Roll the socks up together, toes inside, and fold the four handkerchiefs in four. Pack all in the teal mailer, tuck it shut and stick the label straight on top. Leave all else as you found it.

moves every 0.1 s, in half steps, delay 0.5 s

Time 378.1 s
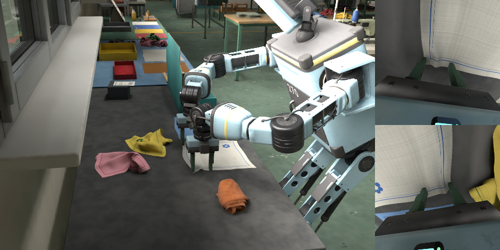C523 R506678612501600500402501482052e534613682 L517678557500600499598500518054e577619511

L501508498
hold
R499506502
R499506502500500500503
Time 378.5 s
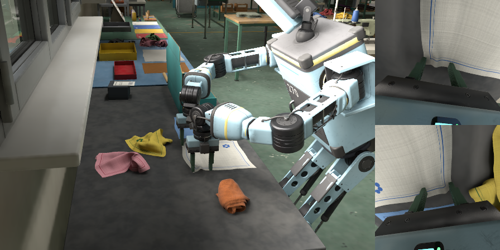C523 R506678612501600500402501482052e534613682 L517678557500600499598500518055e577619511

R500508500
hold
R500508500500500500497 L501506498
hold
R499506502 L501508498
hold
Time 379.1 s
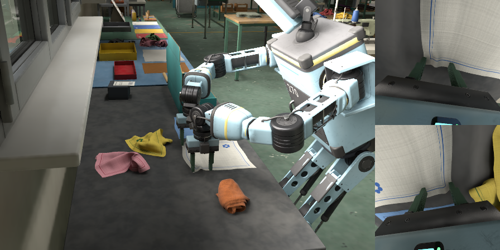C523 R506678612501600500402501482055e534613682 L517678557500600499598500518054e577619511

hold
R500508500
R500508500500500500503
hold
hold
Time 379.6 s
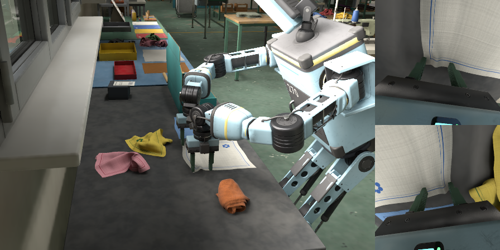C523 R506678612501600500402501482052e534613682 L517678557500600499598500518054e577619511

R499506502500500500497
R499506502500500500490
R500508500 L501506498
R500508500500502500509
L501508498
R500506500500500500494 L501508498500500500492
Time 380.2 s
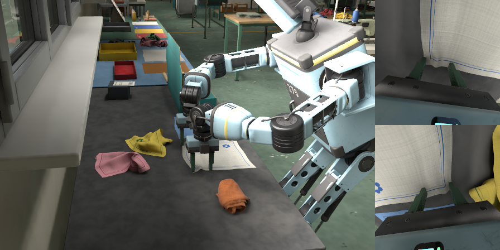C523 R506678612501600500402501482055e534613682 L517678557500600499598500518054e577619511

hold
R500508500
hold
R499508502500500500494 L501506498501500498495
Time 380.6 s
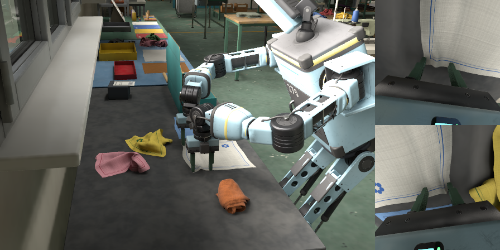C523 R506678612501600500402501482054e534613682 L517678557500600499598500518055e577619511

L501508498
R499506502500500500494 L501508498500500500494
L501508498
R500508500
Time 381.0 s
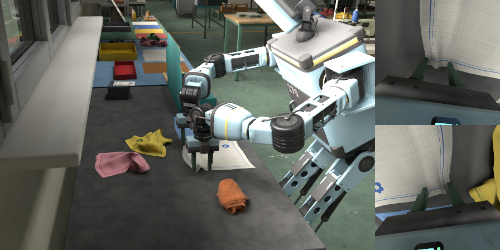C523 R506678612501600500402501482048e534613682 L517678557500600499598500518047e577619511

hold
R499508502500500500495 L501508498498500499495
hold
R499508502500500500494 L501508498501500498494
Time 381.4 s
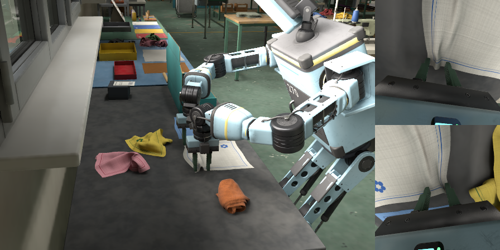C523 R506678612501600500402501482036e534613682 L517678557500600500598500518036e578619511

hold
hold
hold
R499506502502500501495 L501508498498500499495
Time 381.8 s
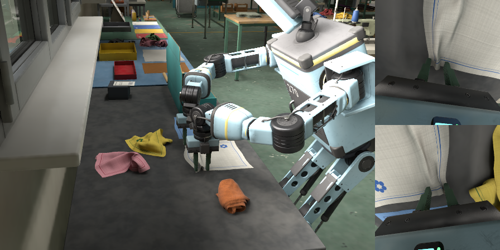C523 R506678612501600500402501482032e534613682 L517678557500600499598500518032e578619511

hold
R498508499500500500493 L501508498500500500494
hold
hold
hold
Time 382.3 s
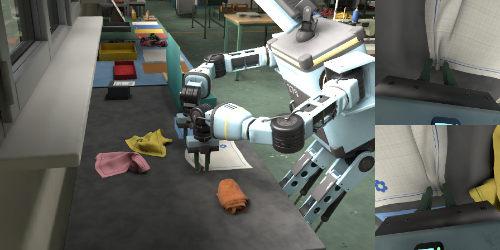C523 R506678612501600500402501482026e534613682 L517678557500600500598500518026e578619511

R500506500500500500496 L500508500499500498494
hold
R499508502500502500496 L501508498500500500497
hold
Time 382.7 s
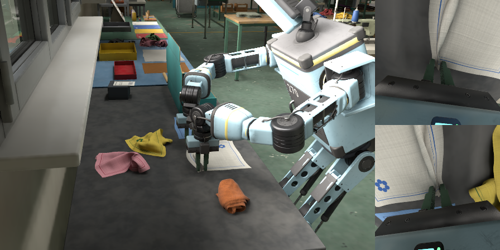C523 R506678612500600500402500482014e534613682 L517678557500600500598500518015e578619511

hold
hold
hold
hold
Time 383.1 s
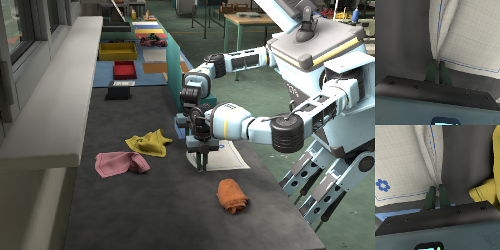C523 R506678612500600500402500482005e534613682 L516678557500600499598500518005e577619511

hold
hold
hold
hold
hold
hold
hold
hold
hold
hold
hold
hold
hold
hold
hold
hold
hold
hold
hold
hold
hold
R499506502
hold
hold
R502508501
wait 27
R508492502499498504500 L508494500499500504500
R513476504499498510500 L514480502498500508500
R515464504499498512495 L516466503499500512495
R517464505497500512500 L518464503499500512500
R520470504497500512500 L520468504497500512500
R524474505499500512500 L524474505497500512500
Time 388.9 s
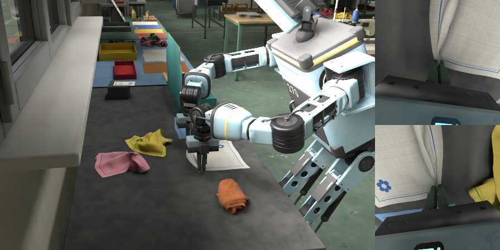C523 R506678612500600500402500483005e534613683 L517678557500600500598500518004e578619510

R526478503499500512500 L526478505499500512500
R527478506497500512500 L528478504499500512500
R529482506497500512500 L530482505499500512500
R529486506499500512500 L531486507499500512500
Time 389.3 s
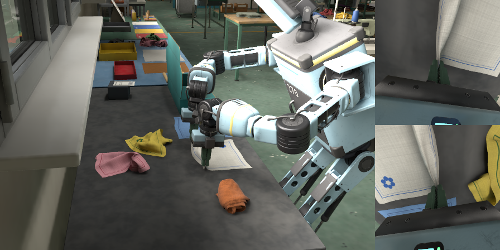C523 R510672613492600499402492482003e533610687 L520672558492600498598508518003e581617507

R532490505499500510500e500486508 L531490507497500512500
R532490505499500510500 L532490505497500512500
R532494505497500512500 L532496505499500510500
R533500508497500512500 L533502508499500510500
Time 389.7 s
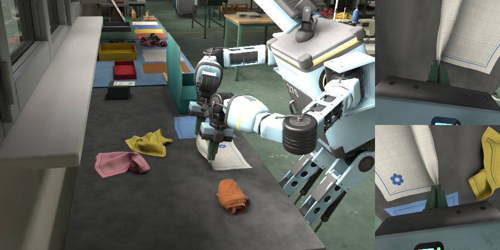C523 R516666614481598496403481482003e533607692 L526666559482598496597519518003e586615501

R533502508499500512500 L533502508499500512500
R531504507499500512500 L532504505499500512500
R530510505499500512500 L530508505497500512500
R527514506499500512500 L528514504497500512500
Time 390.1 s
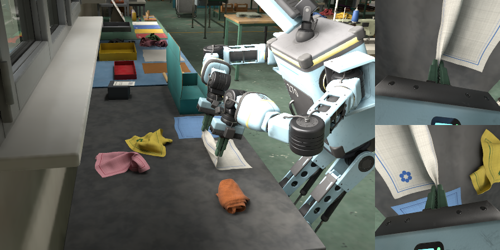C523 R522664615474596495405474482003e533604694 L532664560474596494595527517003e589615499

R527516506499500512500 L527516506499500512500e512508493
R526518505497500512500 L526518505499500512500
R522522502497500512500 L522522504497500512500
R518526501499500512500 L518526503497500512500
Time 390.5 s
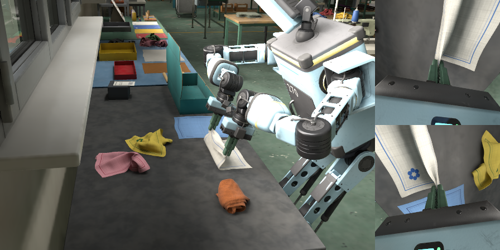C523 R529664617465594493408465483003e533605695 L539664562466594494592535517003e593616496

R516528503499500512500 L516528503499500512500
R515526504499500512500 L516528503499500512500
R510516503e500504494 L512516503
R504506501499500502500 L504506501499500504500
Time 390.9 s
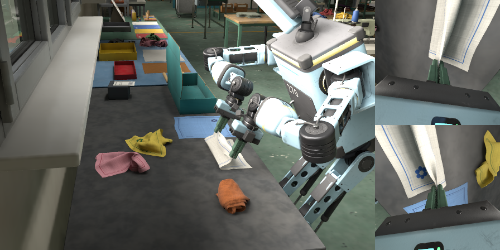C523 R535668618457590492412456484003e533608694 L545667563457590492589544516003e596618495

hold
hold
hold
R498496499500500500514 L498496499500500500514
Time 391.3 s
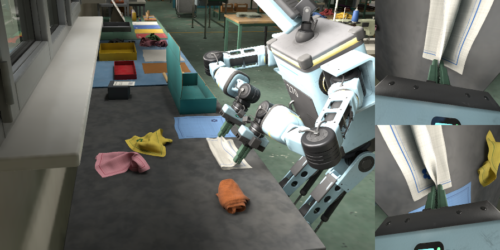C523 R539674619449585491416448484003e534613691 L550674563449585490584552515003e599624495

R496494499500500500530 L496492499500500500531
R494492498 L494490500
R494492498500500500525 L494490500500502500530
R496492499 L494490500
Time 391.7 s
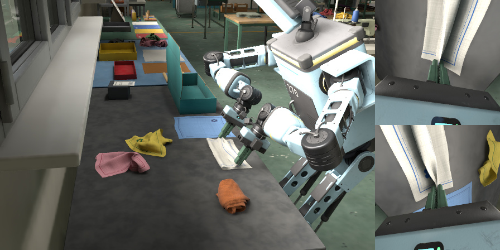C523 R539674619448585491416448485003e533612691 L550674563448585490584553515003e599624495

R498492499500500500506 L496490499502500499506
R504486501502500494500 L504484501502500494500
R512478503501500488503 L512478501501500488503
R515474504502500486500 L516476503502500486500
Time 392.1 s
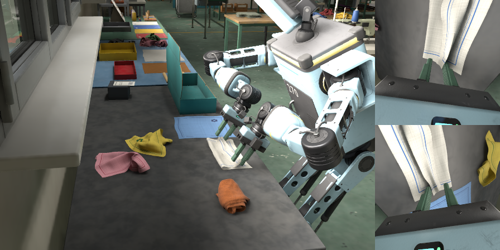C523 R538673618448585491416448485040e533611691 L549672563448585490584553515040e598623495

R518476503502500486504 L516476503502500486504
R516476503504500487500 L518476503503500484500
R516476503504500485500 L516474503503500484500
R510474501503500482500 L508474502503500482500
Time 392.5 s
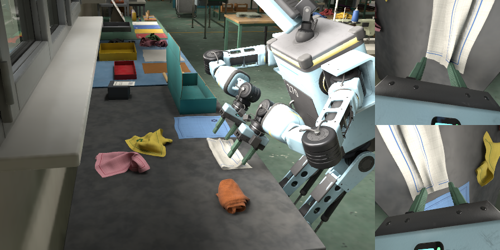C523 R538671618450586491415449484053e533610691 L549670563450586491585551515053e598622495

R502472501504500478500 L502474501504498480500
R498472499504500478500 L500472500504498478500
R500472500504500478500 L500470500504500478500
R500470500504500478500 L500472500504500478500e486474504
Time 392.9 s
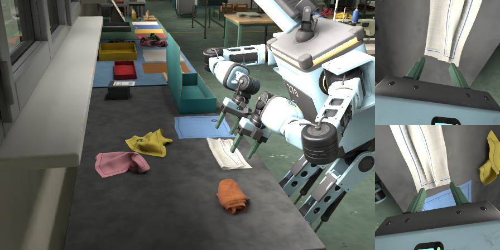C523 R542665619459591493411458483060e533607693 L552665564459591493590541516060e596618494

R500472500504500480500 L500474500504500480500
R500484500501500488500 L500484500502500486500
L500494500
R500500500
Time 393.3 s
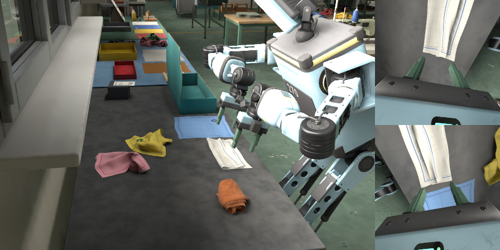C523 R543658619475597496405475482060e533604694 L553658564475597495595525518060e593613495

hold
R500504500501500498500 L500504500
R496528499502500494500 L500528500501500496500
R492554498503500490500 L499552498503500490500
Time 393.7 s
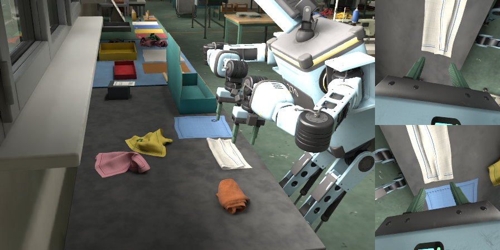C523 R543654619486599498403486482060e533602695 L554653564487599497597514518060e591610496

R490564497501500488500e503532503 L499564498501500488500
R490564497501500488500e504530501 L499564498501500488500
R490564499501500488500 L500564500503500488500
R492560498503500490500 L501560498503500490500
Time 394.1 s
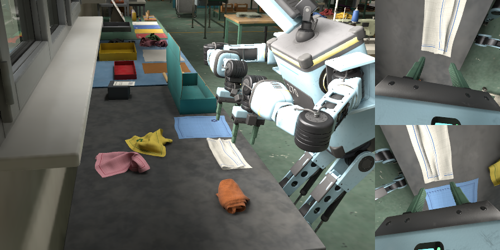C523 R543654619487599498403487482060e533602695 L553653564487599497597513518060e591610496

R496540499502500494500 L501540498500500494500
R500520500 L500520500
R500510500 L500510500500500500500
R500508500 L500508500
